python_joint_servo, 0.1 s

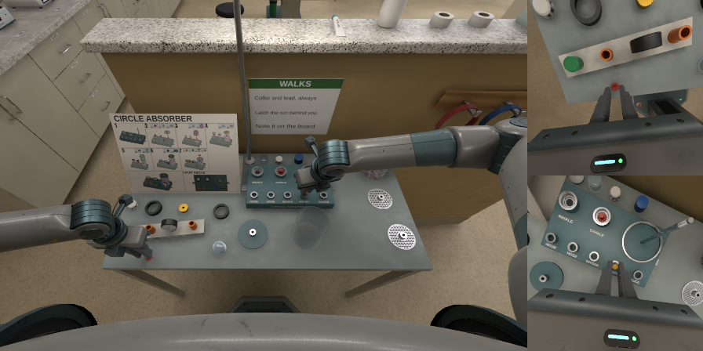R joints 73 39 -104 120 -130 72 -105, 525 -145 95, 25 7 -96, 26 -97 0, 13. L joints 46 74 -91 132 -130 68 -113, 324 375 41, 0 1 -100, 0 -100 -1, 21. Torso joints 836. Base. Head 0 55. Camera 127 1 750, 57 0 -82, 0 -100 0
right.servo_j([1.270, 0.682, -1.813, 2.101, -2.270, 1.248, -1.830])
right.gripper.move(0.013)
left.servo_j([0.809, 1.291, -1.595, 2.308, -2.276, 1.192, -1.978])
left.gripper.move(0.021)
torso.move(0.836)
base.move(0.000, 0.000, 0.000)
head.move(0.002, 0.959)

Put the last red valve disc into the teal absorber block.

right.servo_j([1.245, 0.677, -1.822, 2.081, -2.296, 1.232, -1.831])
right.gripper.move(0.012)
left.servo_j([0.786, 1.271, -1.604, 2.274, -2.300, 1.168, -1.977])
